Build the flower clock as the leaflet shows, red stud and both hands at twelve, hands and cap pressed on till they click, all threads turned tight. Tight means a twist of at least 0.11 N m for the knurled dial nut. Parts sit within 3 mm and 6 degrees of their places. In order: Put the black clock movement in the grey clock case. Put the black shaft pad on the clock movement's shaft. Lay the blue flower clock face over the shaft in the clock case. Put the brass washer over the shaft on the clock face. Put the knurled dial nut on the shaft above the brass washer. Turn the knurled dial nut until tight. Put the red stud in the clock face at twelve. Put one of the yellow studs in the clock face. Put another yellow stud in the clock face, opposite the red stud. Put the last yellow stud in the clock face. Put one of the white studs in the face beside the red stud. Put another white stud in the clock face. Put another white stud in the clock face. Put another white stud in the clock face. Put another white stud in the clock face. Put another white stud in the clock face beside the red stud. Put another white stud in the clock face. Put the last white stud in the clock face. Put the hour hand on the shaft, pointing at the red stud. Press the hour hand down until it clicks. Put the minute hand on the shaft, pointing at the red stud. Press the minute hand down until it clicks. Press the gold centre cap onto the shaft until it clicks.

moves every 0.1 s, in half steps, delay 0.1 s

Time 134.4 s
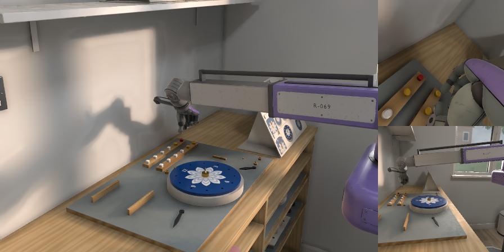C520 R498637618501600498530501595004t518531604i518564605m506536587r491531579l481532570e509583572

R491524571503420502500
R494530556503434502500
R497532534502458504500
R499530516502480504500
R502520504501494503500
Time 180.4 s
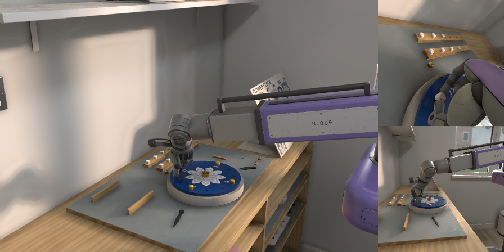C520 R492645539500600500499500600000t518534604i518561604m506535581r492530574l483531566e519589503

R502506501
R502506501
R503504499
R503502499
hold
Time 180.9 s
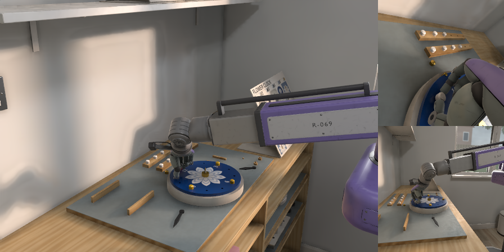C520 R492647539500600500499500600000t518534604i518561604m506535581r492530574l483531566e519591503

hold
hold
R502500501
Ri500500499r500500501l501500500
Rt500499500i500501500r500500501l500500501
R502496501r500500499l499500500
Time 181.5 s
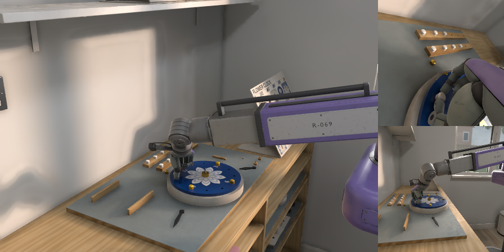C520 R492648539500600500499500600000t518534604i518561604m506535581r492530574l483531566e519591503

R502490501t500498500i500501501r500500499l500501500
R502486501t500498500i500502500l501500500
R503480499l501500500
R502474501m500501502r500501502l500500502
R502466511t499500500i499501500m500501503r499501503
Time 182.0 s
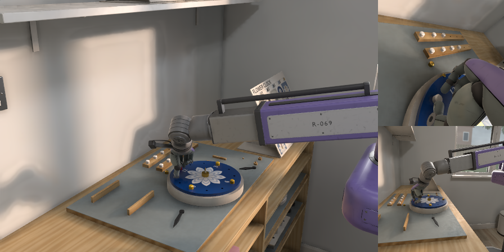C520 R492645539500600500499500600002t518532604i519563604m506535581r492530574l483531566e519589503

R504460527m500501503l500501502
R506464557i500500501m500501503l500501502
R508474586r500500501l500501502
R507484613m500501502l500501502
R509492624
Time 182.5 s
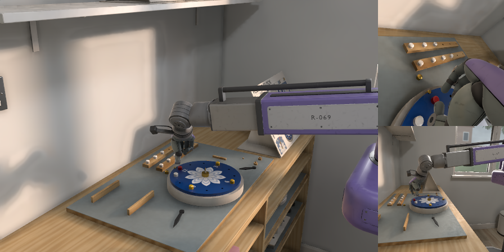C520 R493637550500600500499500600003t517532604i518564605m507536585r491531577l482532569e520583512

R509498628l500500502
R510504626
R510512626
R511520625
R509530614
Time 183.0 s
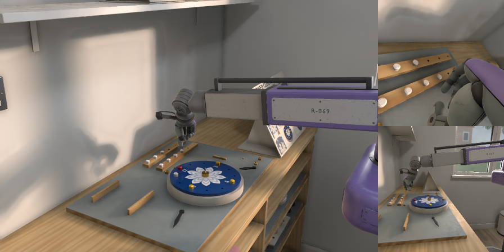C520 R495637582500600499499501600004t517532604i518564605m507536586r491531578l482532571e519583541

R507540595
R506546564
R504548534
R502540511
R503534502
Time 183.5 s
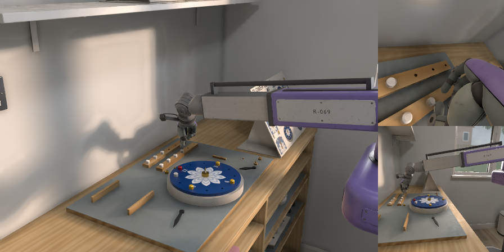C520 R496648604500600499499501600004t517532604i518564605m507536586r491531578l482532571e519592560

R503524499
R501520498
R501516498
R503510499
R503504499
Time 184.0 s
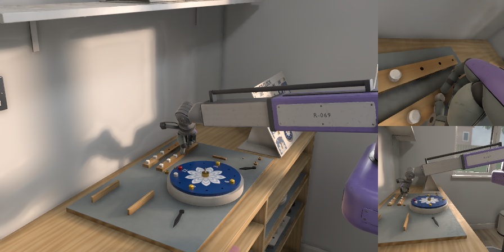C520 R496655604500600500499500600004t517532604i518564605m507536586r491531578l482532571e519599560

hold
hold
Rt500503500i500497500
Rt500505500i500496500
Ri500496500
R501500498t500501500i500500501
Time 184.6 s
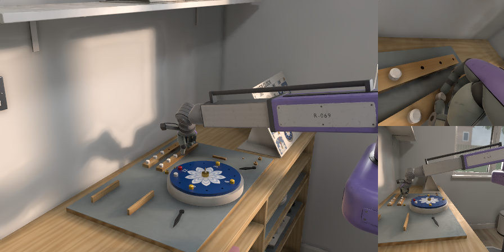C520 R496655604500600500499500600000t517534604i519561604m507536586r491531578l482532571e519599560

Rt500499499i500499500m500499499r500500498l501500499
Rm500499497r500499497l501500497
Rt500501499i500498499m500498496r500499496
Rl501500498
Ri500499500m500499498r500500497l501500499
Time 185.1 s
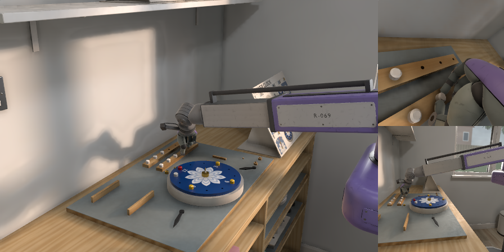C520 R496655604500600500499500600000t517534604i519561604m507535583r492530575l482532568e519599560

Rl501500499
Rm500500499
R500498500r500500498
R500496500
R501490498
R503484499
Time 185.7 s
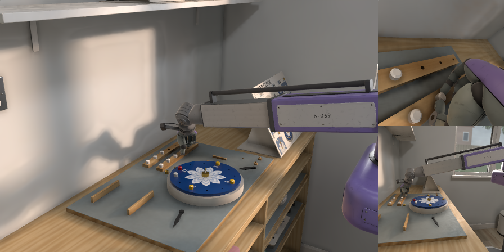C520 R496655604500600500499500600000t517534604i518561604m507535582r492530574l482532566e519599560

R503480499
R503478499
R502472497
R501460491500502500500
R502452472500506500500
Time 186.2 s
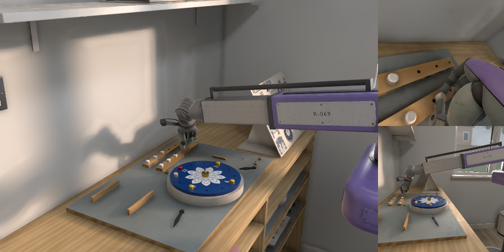C520 R496650604500600500499500600000t517534604i518561604m507535581r492530573l482532566e519595560

R501450443500510500500
R500458416500516500500
R500466402500520500500
R500476395500520500500
R501482393498520499500
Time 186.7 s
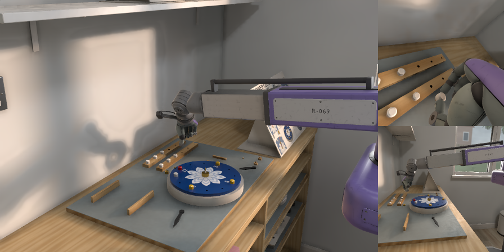C520 R496640588500600500510500600000t517534604i518561604m507535581r492530573l482532566e517586545

R500488392498520499500
R500492392498522499500
R501496390498522499500
R501498393498522499500
R500502392497520501500
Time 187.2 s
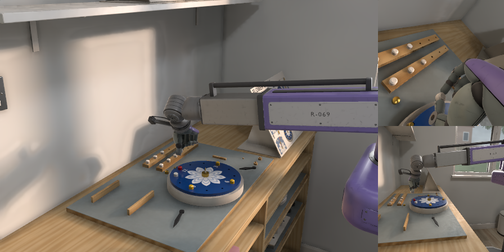C520 R496637560500600501528499596000t517534604i518561604m507535581r492530573l482532566e514583520

R500506392497520501500
R501512397498520499500
R502518406498520499500
R501524426498514499500
R500528457498508499500i500498499
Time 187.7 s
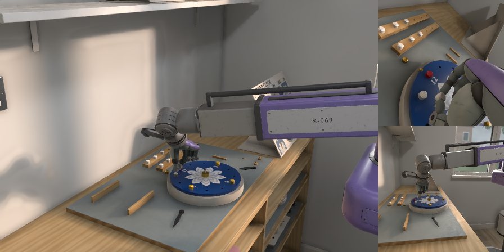C520 R496639533500600501545500589000t517534604i518561604m507535581r492530573l482532566e511585499

R500524481498504499500
R502512494
hold
hold
hold
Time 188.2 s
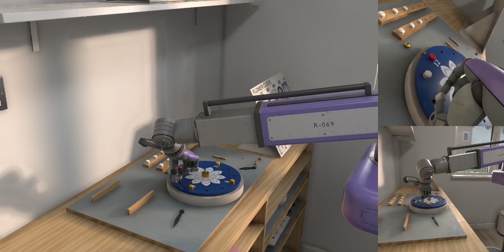C520 R496644527500600500549500587000t517534604i518561604m507535581r492530573l482532566e509589494

R503504499
R503510499
R500512500
R500508500
R502506501
R504504501
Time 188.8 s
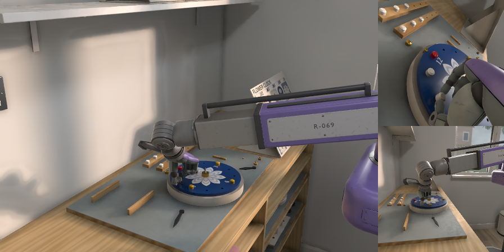C520 R495646527500600500549500587000t517534604i518561604m507535581r492530573l482532566e509590494

R503504499
R502504501
hold
hold
R503498499
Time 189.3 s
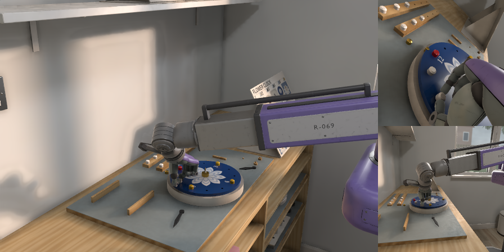C520 R496647527500600500549500587000t517534604i518561604m507535581r492530573l482532566e509592494

hold
hold
hold
R502500501i500499499r500500499
Ri500501500r500500499
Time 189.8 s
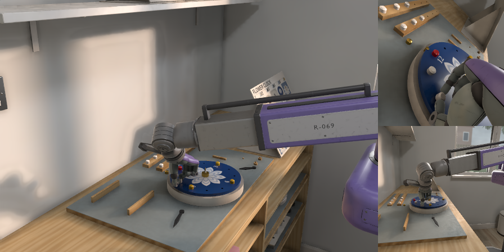C520 R496647527500600500549500587000t517534604i518561604m507535581r492530573l482532566e509591494

Rt500499500r499500500
R502496501r499500500
R502490501t500498500i500501500r500500499
R503484499t500498500r501500500
R503480499i500502500
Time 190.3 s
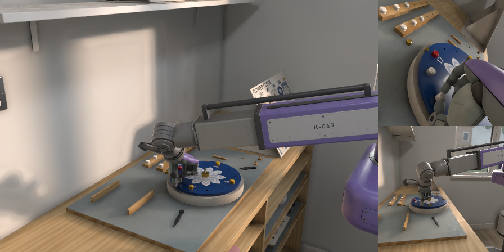C520 R496646527500600500549500587001t517533604i518563604m507535581r492530574l482532566e509591494

R502474501m500501502r500500501l500500502
R499466512m500501503r499501502
R496460524500496500500r499501503l500501502
R489464553500488500500m500501503l500501502
R482470582500484500500l500501502
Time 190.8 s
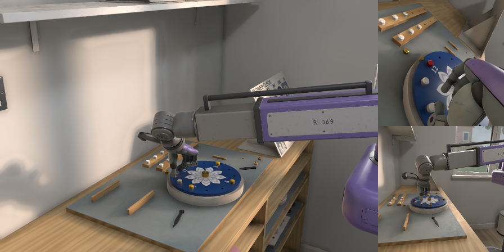C520 R495639530500600500547500588003t517532604i518564604m507536584r491531577l482532568e509585496

R477482607500480500500m499501502r500500501
R472488618502476501500
R471494624501474503500l500500501
R471498624501474503500
R473504624502476501500
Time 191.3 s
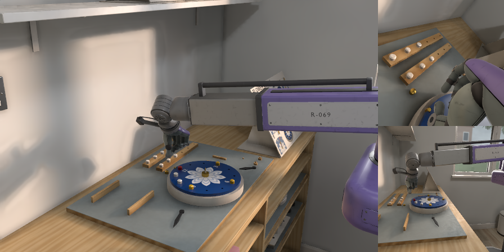C520 R488635558501600499528501596004t517532604i519564604m506536586r491531578l482533570e506581517

R473508624503476502500l500500501
R472516623503474502500
R472522618502474501500
R476532606502478501500
R480540592501482503500
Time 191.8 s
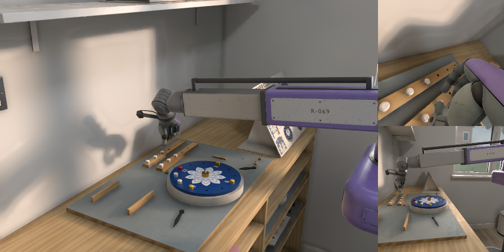C520 R480639589501600499507501600004t517532604i519564604m506537586r491531578l481532570e502585545

R488546562502488504500
R495546533503494502500
R499540512502498501500
R501532503
R501526498
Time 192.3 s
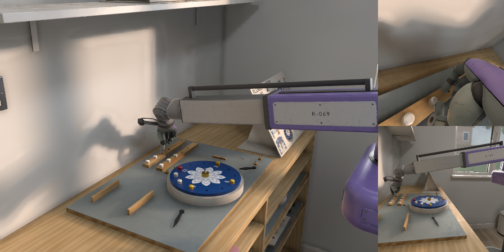C520 R477651601500600500499500600004t517532604i519564604m506537586r491531578l481532570e501595558

R501520498
R501514498
R503510499
R503506499
hold
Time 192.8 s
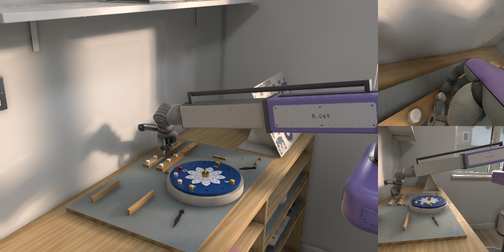C520 R477655600500600500499500600003t517532604i519564604m506537586r491531578l481532570e501599558

Ri499500501
hold
Rt500501500
Rt500505500i500496500
hold
R502500501
Rt500499499i500499500r500500499l501500500
Rm501499498r500499497l501500498
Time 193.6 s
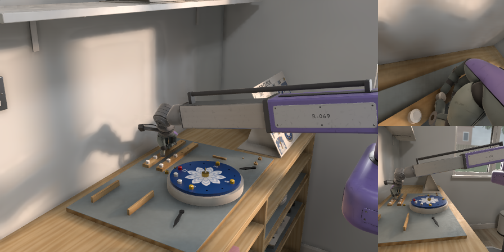C520 R477655601500600500499500600000t517535604i518562604m506537586r491531578l481532570e501600558

Rm501498497r500499496l501499497
Rt500502500m500498496r500499496
Rm500499497r500499497
Rl501500499
Ri500499500r500500498
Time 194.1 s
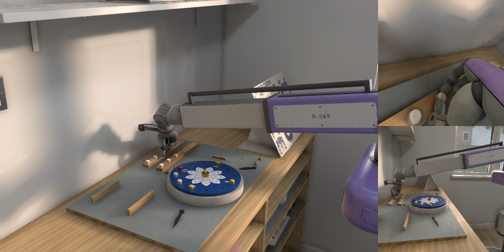C520 R477655601500600500499500600000t517534604i518561604m506535583r492530575l482531567e501600558

hold
R503496499m500500499
R503494499
R503488499
R501482498
R501478498
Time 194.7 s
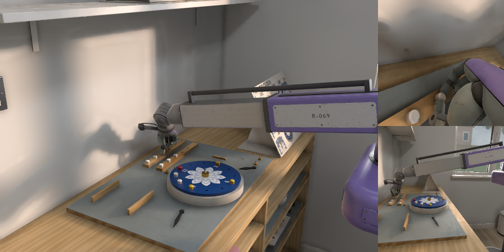C520 R477654601500600500499500600000t517534604i518562604m507535581r492530574l482531566e501599558

R503474499
R506464494
R511454483500502500500
R523452455500508500500
R535454429500512500500
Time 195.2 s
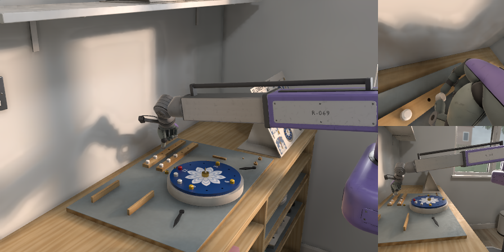C520 R478646598500600500500500600000t517534604i518562604m507535581r492530574l482531566e502592556

R542462411500516500500
R546474401500518500500
R548482398500518500500
R549486396498518499500
R549488396498518499500
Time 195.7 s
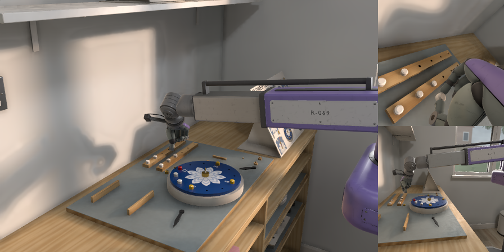C520 R489638574499600501515500599000t517534604i518562604m507535581r492530574l482531566e510585535

R551490397498518499500
R551494397498518499500
R549498396498520499500
R549502396498520499500
R549504396498518499500
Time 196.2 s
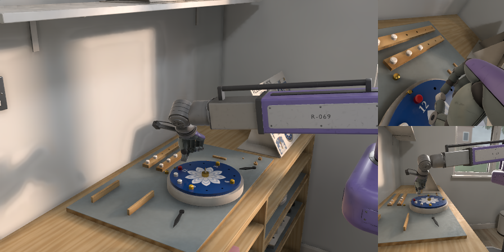C520 R502637547499600501531500595000t517534604i518562604m507535581r492530574l482531566e519583511

R548506398497518498500
R548508398497518498500
R546514405498518499500
R541520417498516499500
R529526442498510499500
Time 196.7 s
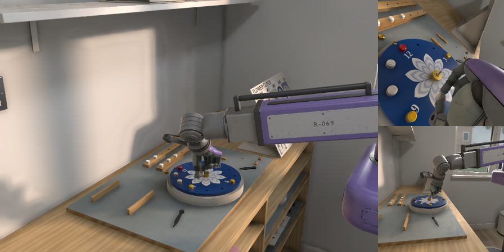C520 R514639521499600501546500589000t517534604i518562604m507535581r492530574l482531566e528584490

R518526466498506499500
R507518486
hold
hold
hold
R503504502
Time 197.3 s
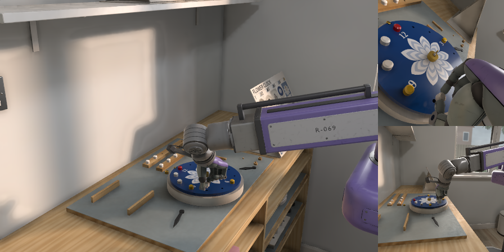C520 R517644515500600500549500587000t517534604i518562604m507535581r492530574l482531566e530588483

R503510502
R502512501
R502510501
R502506501
R502504501
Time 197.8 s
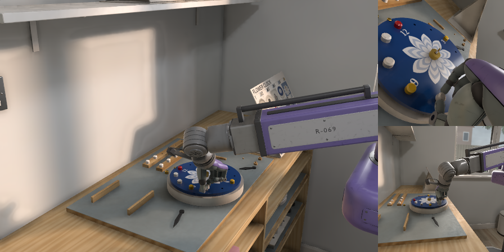C520 R517646515500600500549500587000t517534604i518562604m507535581r492530574l482531566e530590483

R503504499
hold
R502500501
hold
hold
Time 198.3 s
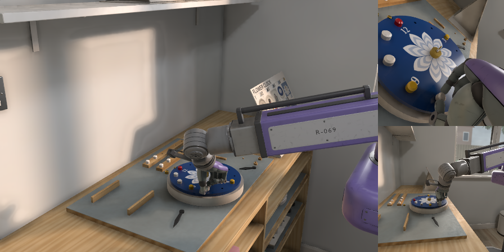C520 R517647515500600500549500587000t517534604i518562604m507535581r492530574l482531566e530590483

hold
R502500501
Rt501500500i499500500r500500501
Rt500499500i500501500r500500501
R502496501r500500499
R502492501t500498500i500501500r500500499
R503486502t500498500i500502500
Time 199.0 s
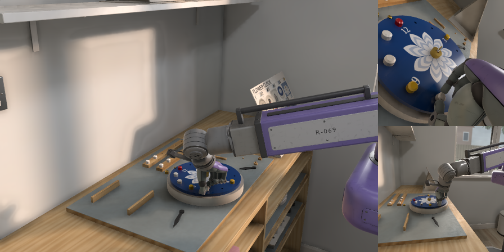C520 R517647515500600500549500587000t517534604i518562605m507535581r492530575l483531566e530590483

R504480501
R503474499m500501503r500500502l500500502
R500466500r500501503
R501458503m500501504l500501502
R503454502l500501502
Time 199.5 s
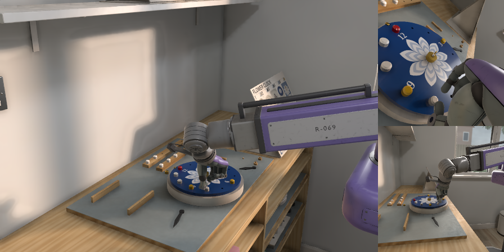C520 R517642515500600500549500587003t518532604i518564605m507535583r492531576l482531567e531586483

R502456501m500501502l500501502
R502474501r499500501
R502490501l500500502
hold
hold
Rm499500501 B499500500
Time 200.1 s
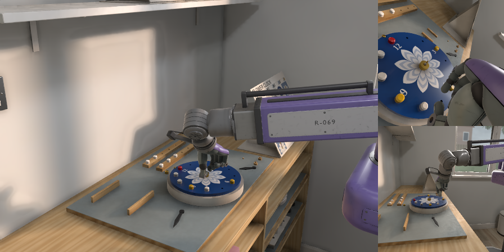C520 R517633515500600500549500587004t518532604i518565605m507536586r491531579l482532570e531579483

B492504500
B480510500
B470514499
B471513499
B483507500
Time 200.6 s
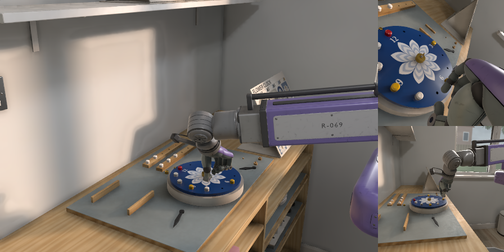C520 R521633508500600500549500587004t518532604i518564605m506536587r491531579l482532570e535579476

hold
hold
hold
hold
hold
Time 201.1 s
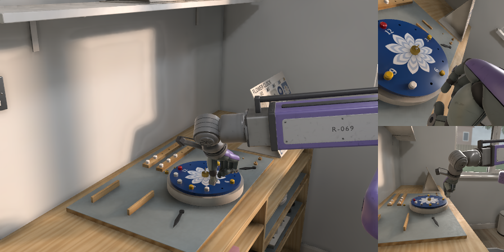C520 R523634505500600500549500587004t518532604i518564605m506536587r491531579l482532570e538579473

hold
R495498518
R488498540500498500500
R478498567500496500500
R469498587500494500500
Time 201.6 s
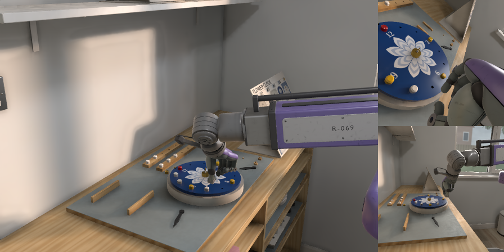C520 R522633508500600500549500587004t518532604i518564605m506536587r491531579l482532570e536579476

R460498608500488500500
R458498618502484501500
R455498626502482501500
R455498626502480501500
R455500626502478501500
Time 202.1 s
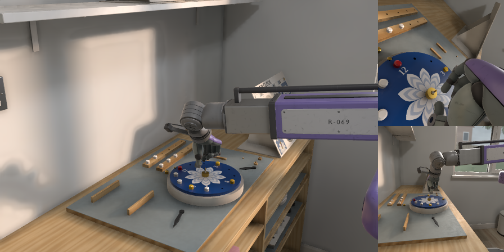C520 R512633536501600499539500592004t518532604i518564605m506536587r491531579l482532570e527580499

R456502629501476503500
R456506629501474503500
R455508626503474502500
R456514624503474502500
R457520620502474501500
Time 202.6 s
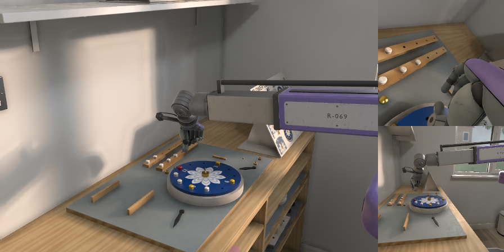C520 R500635568501600499518501598004t517532604i518564605m506536587r491531579l482532570e519581527

R464532606502476501500
R470540586503480502500
R483542551502486504500
R493538522
R501524503
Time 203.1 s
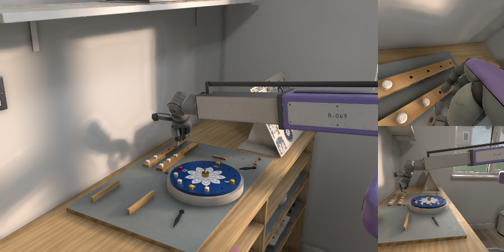C520 R491644593501600499500501600004t518532604i518564605m506536587r491531579l482532570e514589550

hold
R501500498
hold
hold
hold
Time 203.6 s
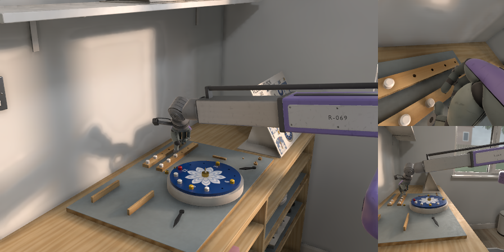C520 R490647593500600500499500600004t517532604i518564605m506536587r491531579l482532570e514592550

R503496499
R502496497
hold
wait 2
R502516501
R502534501
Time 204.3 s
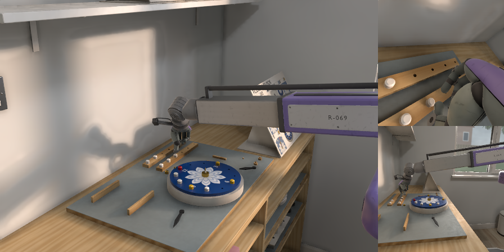C520 R490647593500600500499500600004t518532604i518564605m506536587r491531579l482532570e514592550

R502540501
R503532499
R503520499
hold
R501500498
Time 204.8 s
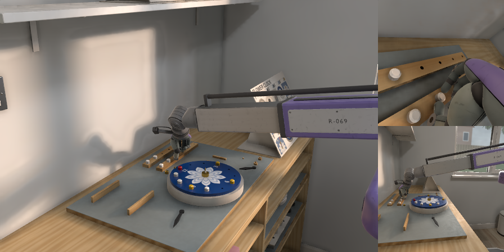C520 R490655593500600500499500600004t517532604i518564604m506536587r491531579l482532570e514599550

Ri499500501
Rt500502500i500499501
Rt500505500i500496500
R501500498
Ri500496500
Rt500499499i500499500m500500499r500500499
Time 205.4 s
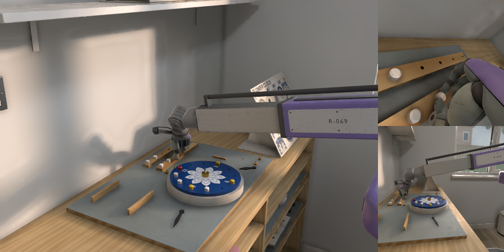C520 R490655593500600500499500600000t517535604i518562604m506536587r491531579l482532570e514599550

Rm501499497r500499497l501500498
Rt500500499i500498499m501499496r501499496l501500497
Rm500499497
Rm500499498r500499496l501500498
Rt500502499m500499498
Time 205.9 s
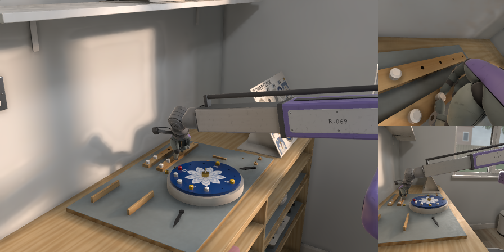C520 R490655593500600500499500600000t517534604i518561604m506535583r492531576l482532567e514599550

hold
hold
R503496499
R503492499
R500488500
